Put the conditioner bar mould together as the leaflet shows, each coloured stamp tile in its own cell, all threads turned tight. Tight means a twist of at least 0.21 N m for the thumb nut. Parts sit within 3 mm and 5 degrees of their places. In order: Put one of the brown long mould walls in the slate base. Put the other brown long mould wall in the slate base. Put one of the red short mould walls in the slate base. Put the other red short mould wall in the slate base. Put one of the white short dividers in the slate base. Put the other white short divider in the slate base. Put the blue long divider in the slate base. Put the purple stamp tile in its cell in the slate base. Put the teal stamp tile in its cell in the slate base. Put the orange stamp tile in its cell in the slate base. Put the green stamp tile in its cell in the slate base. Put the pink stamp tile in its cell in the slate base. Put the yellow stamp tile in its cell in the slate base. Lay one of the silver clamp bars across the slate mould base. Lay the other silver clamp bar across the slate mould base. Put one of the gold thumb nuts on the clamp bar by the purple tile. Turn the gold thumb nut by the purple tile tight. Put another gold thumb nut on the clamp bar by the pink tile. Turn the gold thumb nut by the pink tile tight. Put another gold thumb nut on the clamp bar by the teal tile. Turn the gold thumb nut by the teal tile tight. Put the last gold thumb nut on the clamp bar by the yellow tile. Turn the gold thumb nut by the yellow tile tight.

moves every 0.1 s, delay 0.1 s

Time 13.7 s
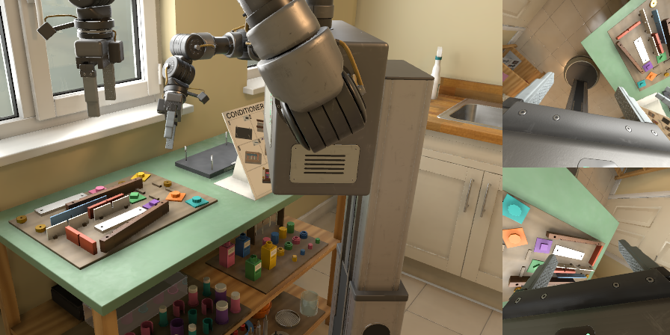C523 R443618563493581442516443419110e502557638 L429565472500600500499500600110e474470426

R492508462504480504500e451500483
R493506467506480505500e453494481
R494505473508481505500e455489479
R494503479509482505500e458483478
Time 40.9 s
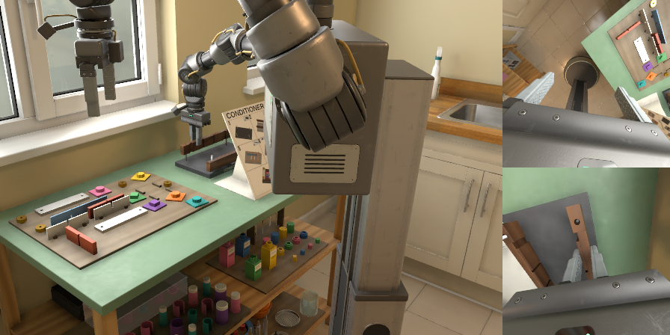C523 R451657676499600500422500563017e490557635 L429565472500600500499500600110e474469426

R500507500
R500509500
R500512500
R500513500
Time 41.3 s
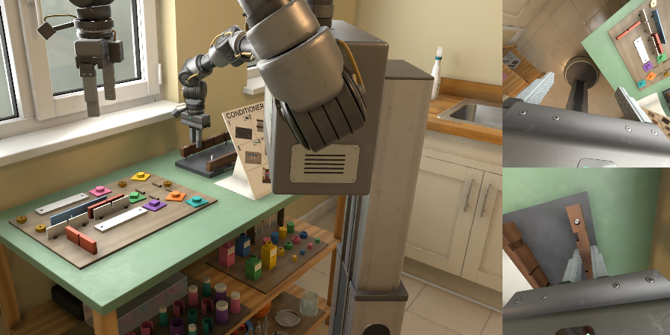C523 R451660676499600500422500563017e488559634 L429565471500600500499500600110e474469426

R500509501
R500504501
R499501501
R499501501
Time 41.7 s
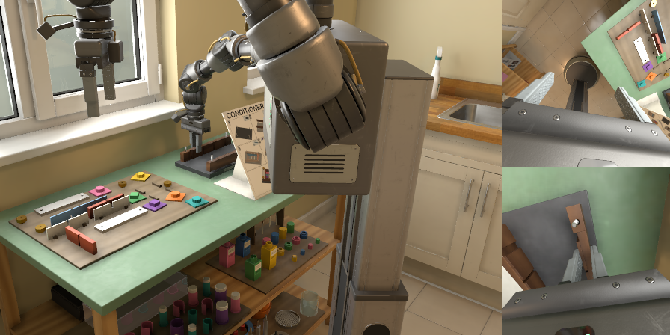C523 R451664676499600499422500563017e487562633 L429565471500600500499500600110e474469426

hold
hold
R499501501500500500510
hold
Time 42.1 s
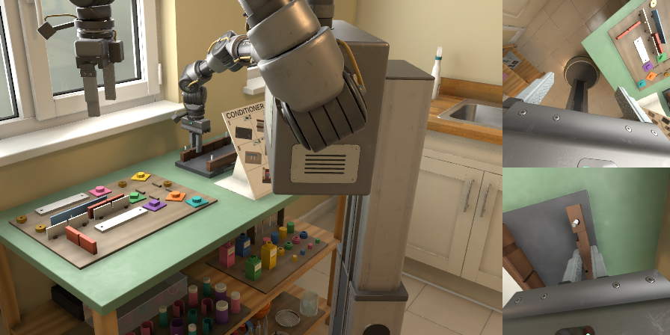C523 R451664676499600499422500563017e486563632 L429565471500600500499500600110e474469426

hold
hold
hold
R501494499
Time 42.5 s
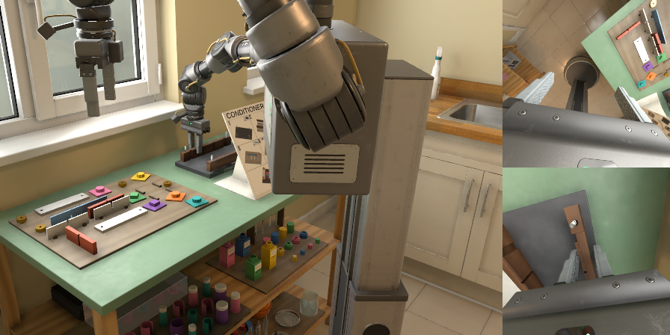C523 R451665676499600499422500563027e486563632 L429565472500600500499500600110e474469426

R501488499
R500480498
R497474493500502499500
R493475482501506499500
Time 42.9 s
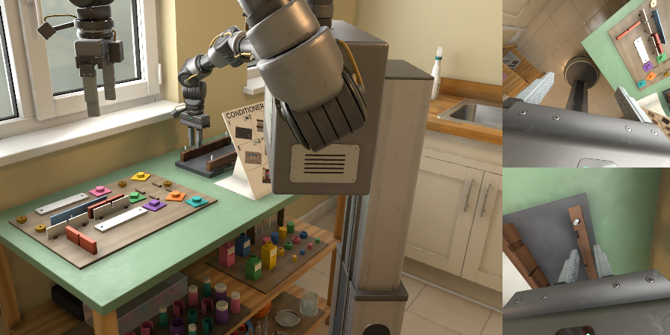C523 R451658675499600499423500563027e488559634 L429565472500600500499500600110e474469426

R487480470501509500500
R482488457500512500500
R478494448499515499500
R476498443499517500500e495495499
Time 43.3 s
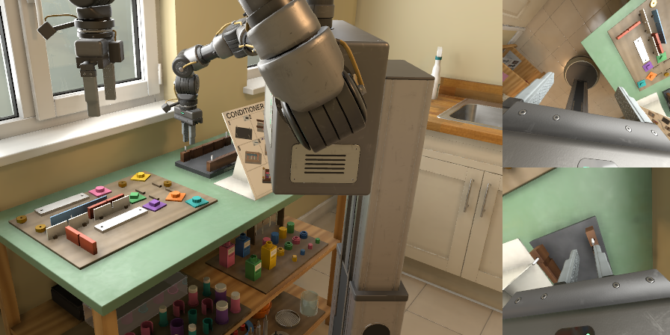C523 R445651660500600500434499575027e494552636 L429565471500600500499500600110e474469426

R476501442500517500500
R475501441500517500500
R475501441499517500500
R476501441499517500500
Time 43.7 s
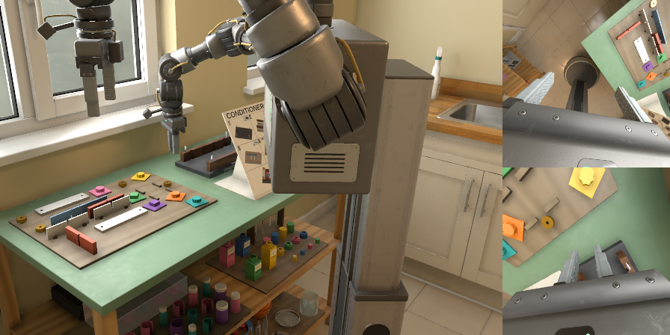C523 R435651634500600501455499589027e489551635 L429565471500600500499500600110e474469426

R477501442500517500500e469502487
R476501442500517500500e464499483
R475501441499517500500e464502480
R475501441499517500500
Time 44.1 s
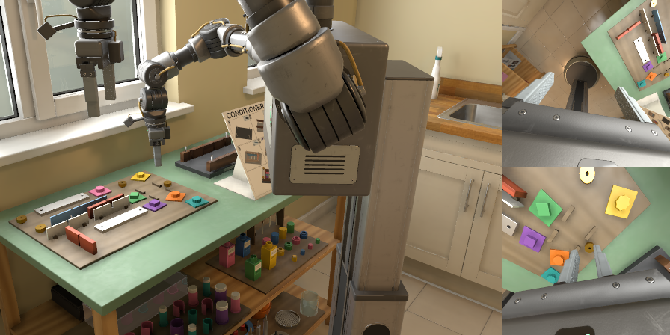C523 R425651608500600501479499598027e476552628 L429565472500600500499500600110e474470426

R477501442500517500500
R477501442500517500500
R476501442500517500500
R475501442500517500500
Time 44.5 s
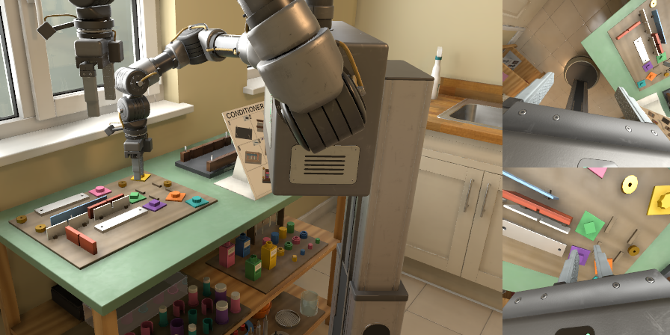C523 R415652582500600500505500600027e460555616 L429565471500600500499500600110e474470426

R475501441500517500500
R476501442500517500500e468505457
R477501442500517500500e470504454
R476501441500517500500e472506450
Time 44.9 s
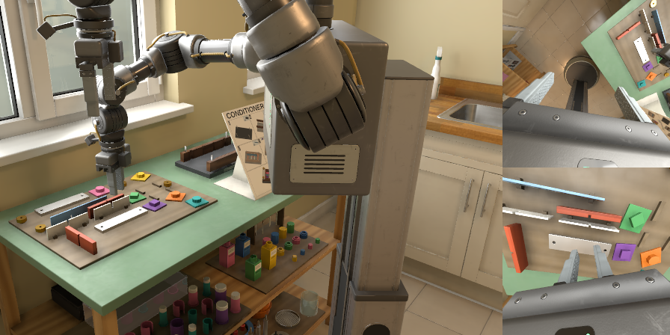C523 R405653556501600500531499595027e445558598 L428565471500600500499500600110e474469426

R476501442500516501500e475507448
R477502445500516501500
R479505448500515500500
R483509459500512500500
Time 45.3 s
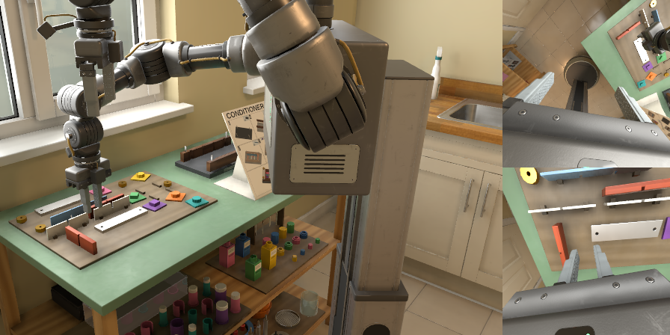C523 R395654531501600500554499584027e434561574 L429565471500600500499500600110e474469426

R487512469500509501500
R493513483500505501500
R497511493
R499506499
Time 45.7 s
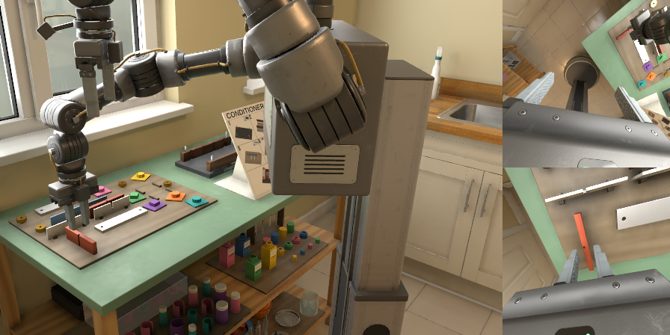C523 R391659519501600501563499578027e431566557 L429565471500600500499500600110e474469426

hold
hold
hold
R500504499
R501510499
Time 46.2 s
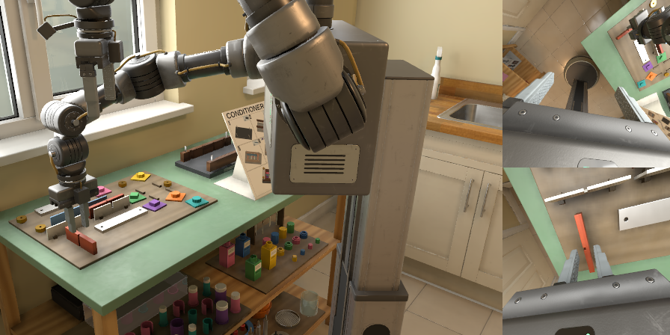C523 R391660519500600500563500578027e431567557 L429565471500600500499500600110e474469426

R501516499500501500500
R500518500
R500514500
R500509500
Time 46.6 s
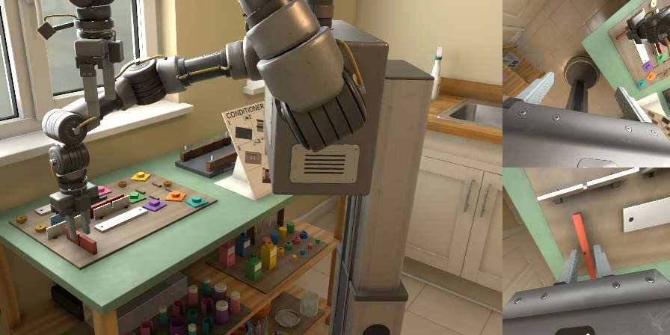C523 R391666519500600500564500577027e432571554 L429565471500600500499500600110e474469426

hold
hold
R500499500500500501473
hold
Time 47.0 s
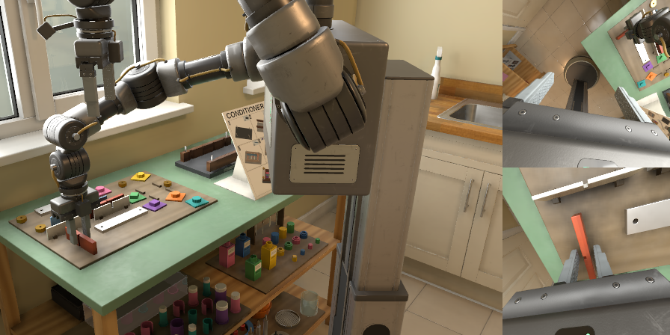C523 R391668518500600500564500577027e432572553 L429565471500600500499500600110e474469426

hold
hold
hold
hold
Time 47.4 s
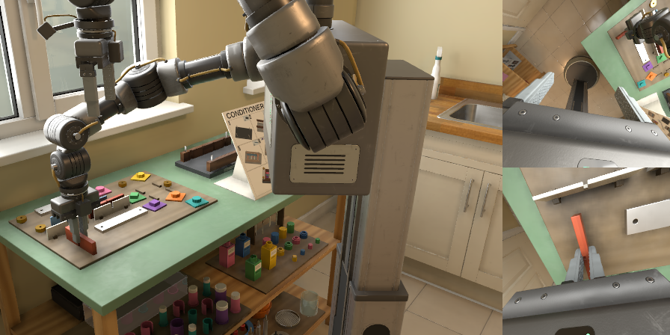C523 R391668519500600500564500577011e432572554 L429565471500600500499500600110e474469426

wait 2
R501495500
R501488500
R501479503
R504472506
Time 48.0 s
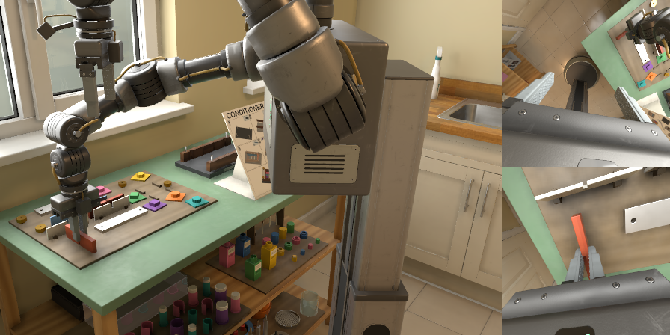C523 R391666519499600500564500577011e432571555 L429565471500600500499500600110e474469426

R510470516
R516473527e504475538
R523481540499500499500e509476548
R530490549
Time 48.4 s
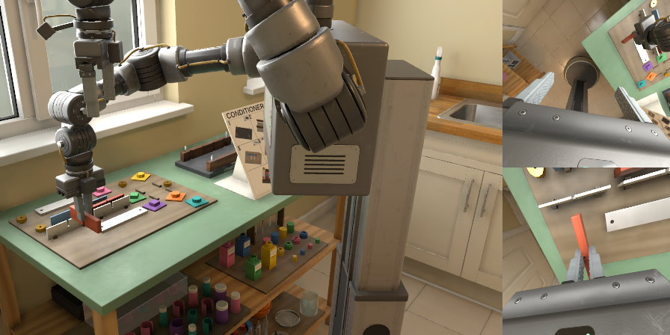C523 R395654525499600500564501577011e432562568 L429565471500600500499500600110e474470426

R532494553
R533496556
R533498555
R533498554
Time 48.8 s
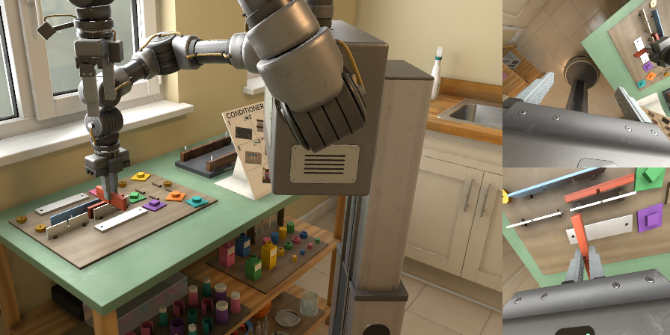C523 R407650548499600500564501577011e442558593 L429565472500600500499500600110e474470426

R533497553
R533497554e539492542
R532497554
R532497554
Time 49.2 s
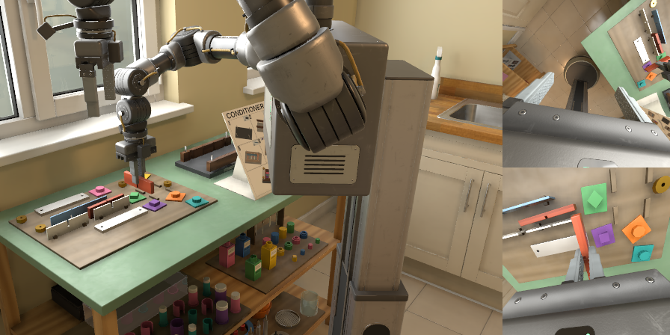C523 R421649573500600500564501577011e458555614 L429565471500600500499500600110e474470426

R533497554
R532497553
R533497554
R532497554
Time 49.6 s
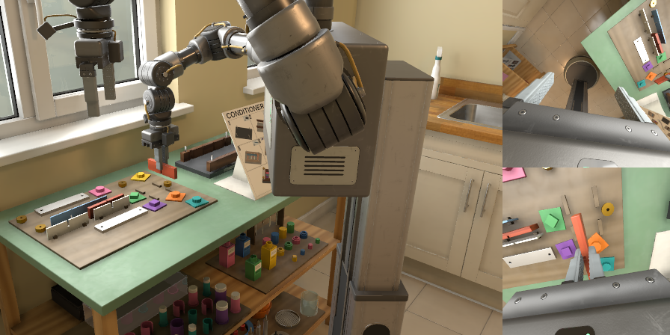C523 R435648597500600499564501577011e479554630 L429565471500600500499500600110e475470426

R532497554
R532497553
R532497553
R532497554
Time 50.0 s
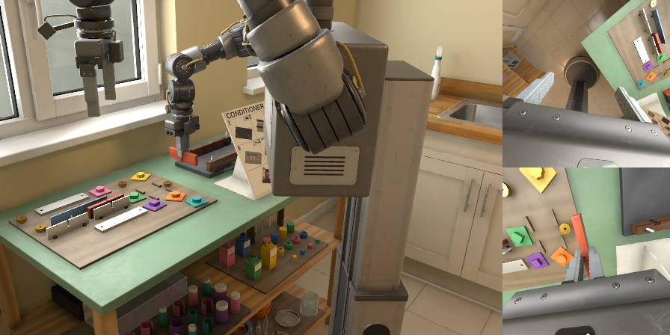C523 R448647622500600499564501577011e501553639 L429565471500600500499500600110e475470426

R532497553
R533497554
R533497554
R532497554
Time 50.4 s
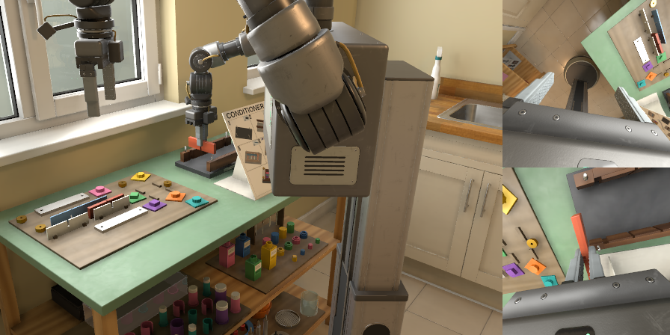C523 R462646646500600499564501577011e517552641 L429565471500600500499500600110e475470426

R532497555
R532497554
R531498553
R531499552
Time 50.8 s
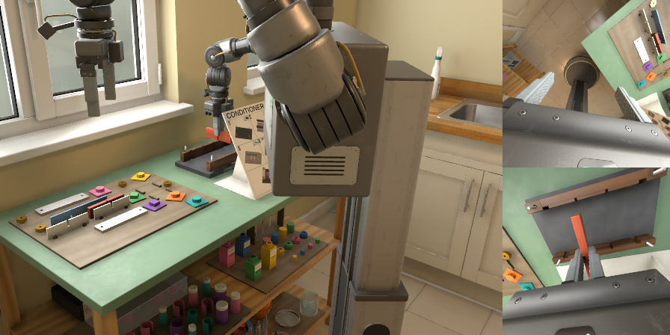C523 R475644670500600499564501577011e523551641 L429565471500600500499500600110e475470426

R527503545
R521508536
R513515524
R507520513
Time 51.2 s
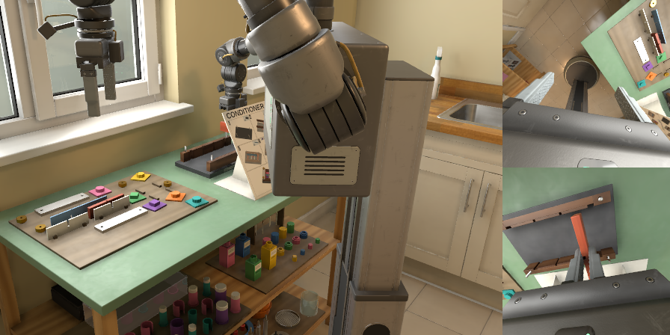C523 R487646691500600499564501577011e515554641 L429565472500600500499500600110e475470426

R503518505
R501513501e497501498
R500507499
hold
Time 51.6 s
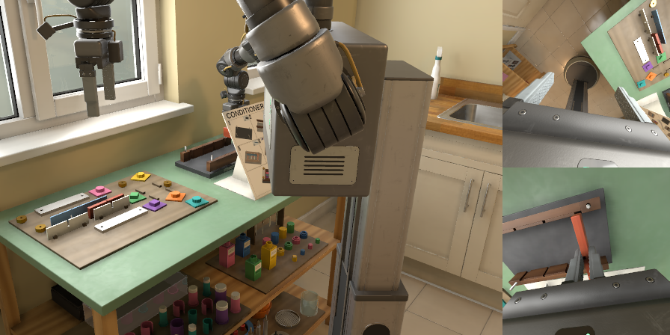C523 R489654695500600500564500577011e510557640 L428565472500600500499500600110e474470426

hold
hold
hold
hold
R500502500
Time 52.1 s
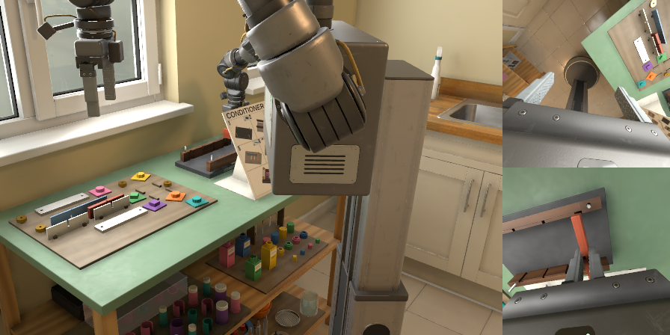C523 R489654694500600500564500577011e510557640 L429565471500600500499500600110e474470426

R500505500501500500500
R499505500
R499504500
hold
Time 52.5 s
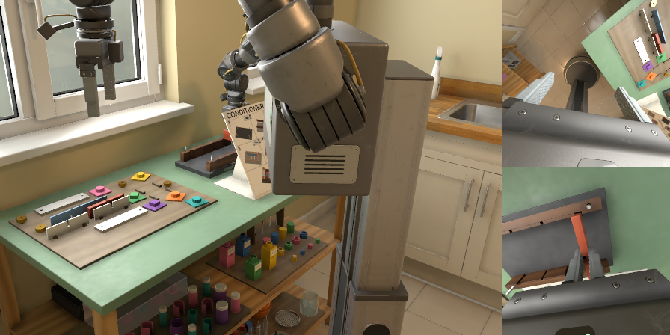C523 R488656695500600500564500577011e509558640 L429565471500600500499500600110e474470426

R500501499
R500500500
R501500501
R501501500
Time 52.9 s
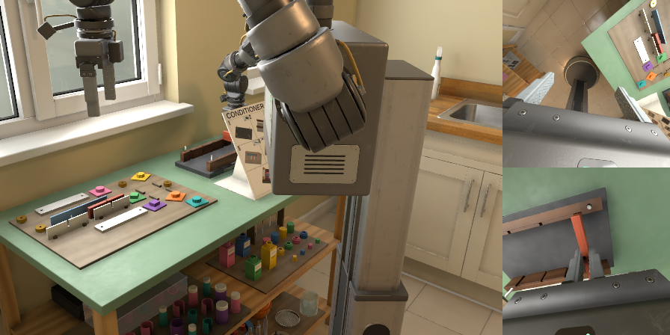C523 R488657695500600500564500577011e509558640 L429565471500600500499500600110e474470426

R500503499
hold
hold
hold
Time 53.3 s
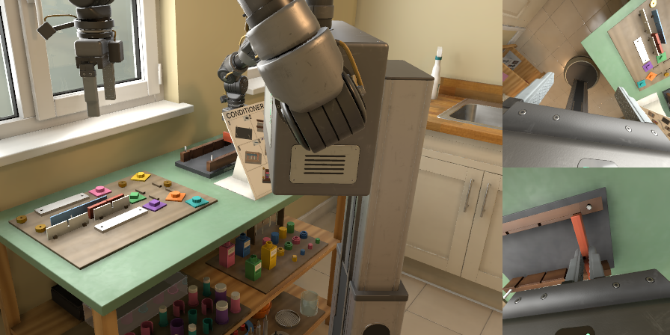C523 R488658695500600500564500577011e509559640 L429565471500600500499500600110e474470426

R500501500
R500503500
R500506500
R500509500
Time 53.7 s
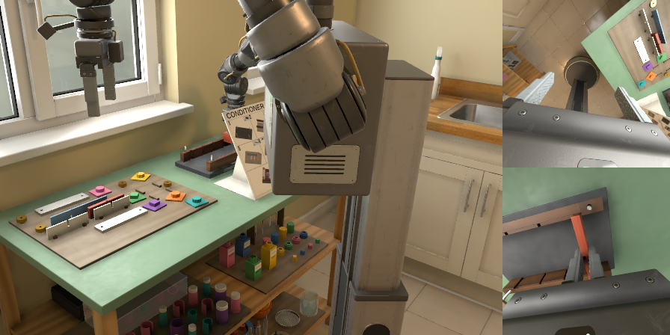C523 R488659695500600500564500577011e508559640 L429565471500600500499500600110e474470426

R500512500
R500513499
R500510500
R500505500
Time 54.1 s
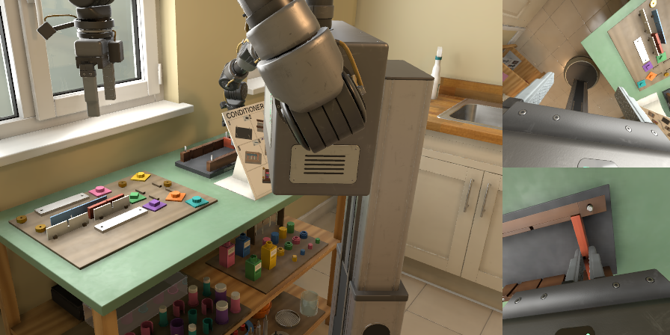C523 R488664695500600500564500577011e507562639 L429565472500600500499500600110e474470426

hold
R500501499
hold
hold
R500501500500500500510
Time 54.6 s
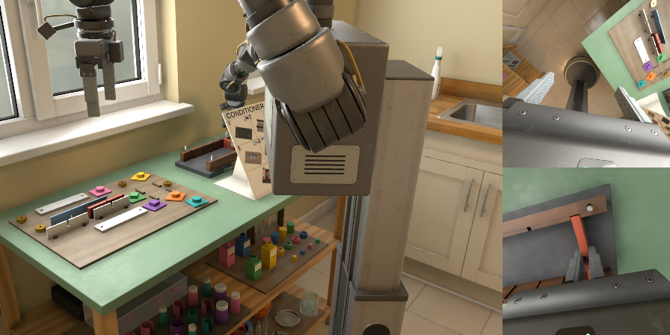C523 R488665695500600501564500577011e506563639 L429565471500600500499500600110e474470426

hold
hold
R500500500
R500498500
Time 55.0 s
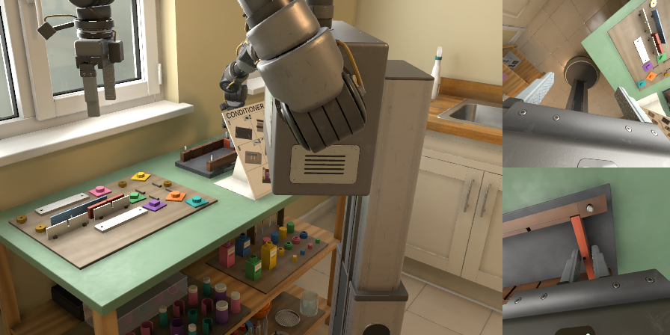C523 R488665695500600500564500577021e506564639 L429565472500600500499500600110e474470426

R500494500
R500489499
R498482498500501500500
R496477495500502500500
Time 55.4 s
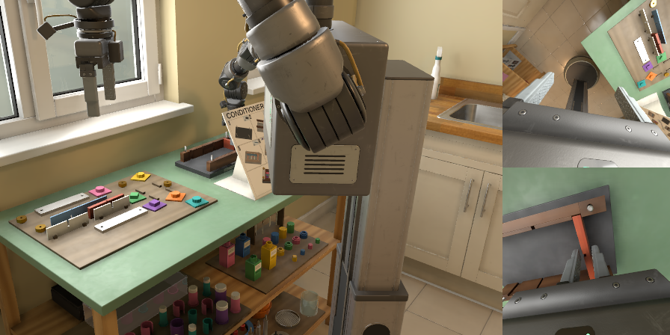C523 R488662695500600501564500577021e507562639 L429565471500600500499500600110e474470426

R489480484499505500500
R482485474499509500495
R473491463500513500500
R466496456500516500500
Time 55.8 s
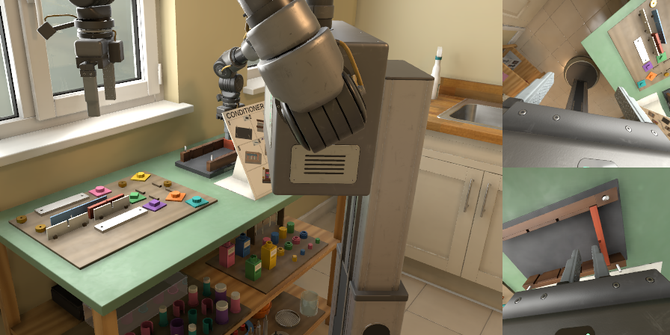C523 R482654686500600500572500570016e513555641 L429565471500600500499500600110e474470426

R462499452500517500500
R460501450499518500500
R460502450499518500500
R461501451499518500500
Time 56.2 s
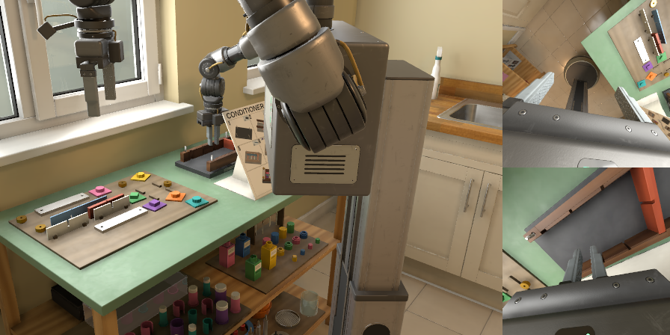C523 R466654665500600501587500549016e515553641 L429565471500600500499500600110e474470426

R460501450500518500500
R462501450500518500500
R461501449499518500500e465503494
R462501451499518500500
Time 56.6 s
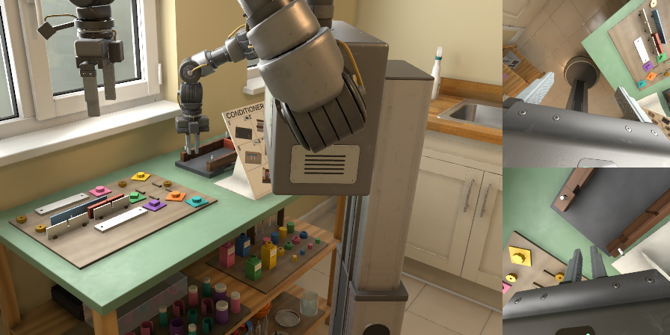C523 R450655642500600501597500523016e504555639 L429565471500600500499500600110e474470426

R460501450500519500500
R462502451500518500500
R461501450499518500500
R461501450499518500500
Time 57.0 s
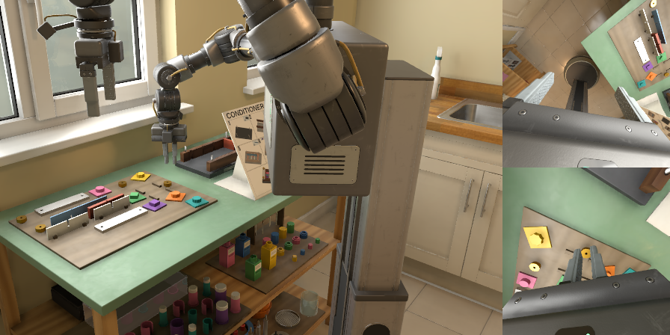C523 R433655620500600501600500496016e487557634 L429565471500600500499500600110e474470426

R460501450500518500500
R461501450500518500500
R462501450500518500500e456506468
R462501451500518500500e458506465
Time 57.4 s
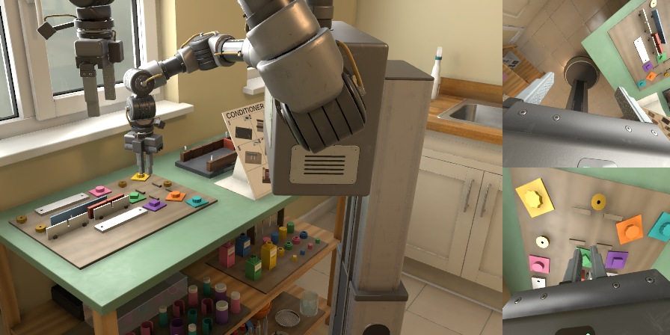C523 R417656597500600500595500469016e468561622 L429565471500600500499500600110e474470426

R462501453500517501500e460506463
R466503456500516500500
R471504462500514500500
R478506472500510500500
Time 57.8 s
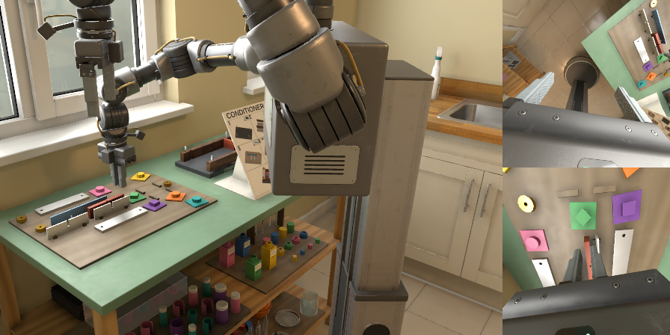C523 R401657577501600500584500445016e451564605 L429565471500600500499500600110e474470426

R487507483500506501500
R493507491500503501500
hold
hold
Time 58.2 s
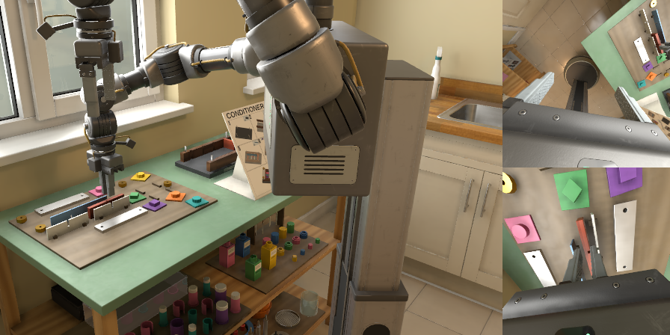C523 R396660570500600500579500439016e445567596 L429565471500600500499500600110e474470426

R500500500
hold
hold
hold
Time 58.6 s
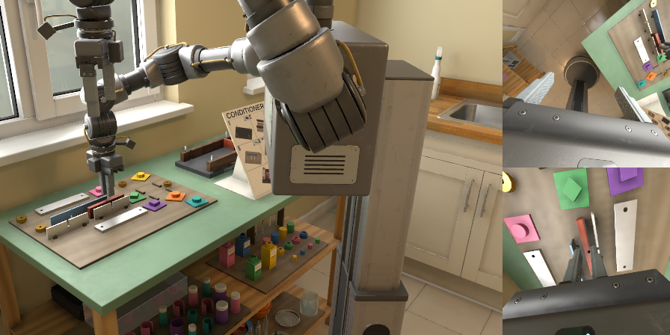C523 R396660570500600500579500439016e445567596 L429565471500600500499500600110e474470426

R499505499
R498510497
R499515497
R499518499
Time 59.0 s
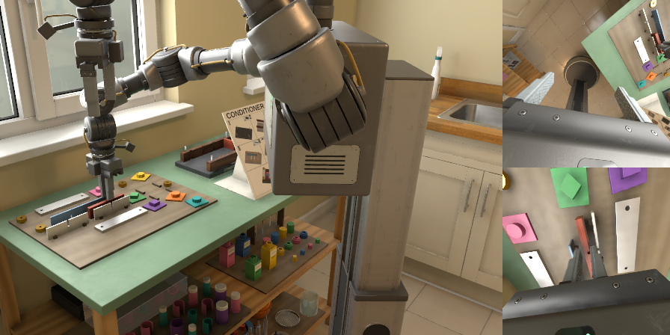C523 R396663569500600500579500439016e444568594 L429565471500600500499500600110e474470426

R500515500
R501508500
R500503500
hold
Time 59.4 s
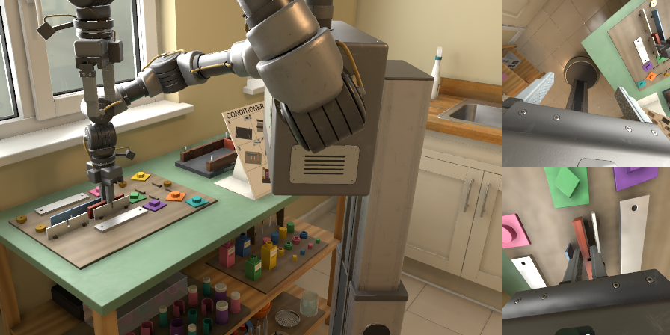C523 R395668569500600500579500439016e444572592 L429565471500600500499500600110e474470426

hold
R500499499500500500484
hold
R500500500
hold
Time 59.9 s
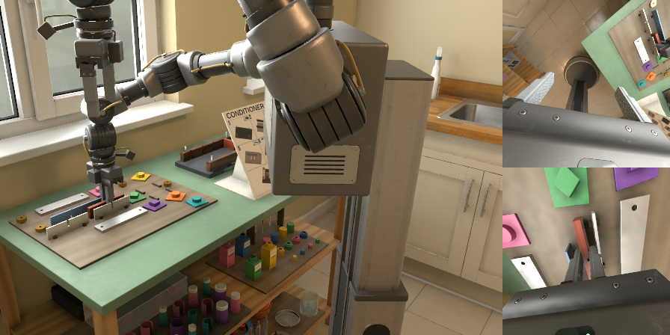C523 R395668569500600500579500439011e444572592 L429565471500600500499500600110e474470426

hold
hold
R500495500
R500488500
R500478500
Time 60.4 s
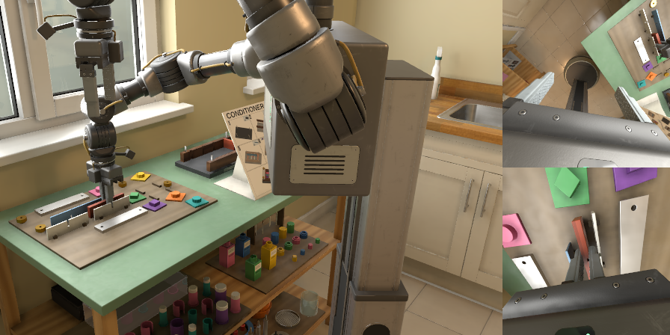C523 R395667569500600500579500439011e444572593 L429565471500600500499500600110e474470426

R501471501
R505471506500497500500
R511476513500493500500
R519481526500487500500
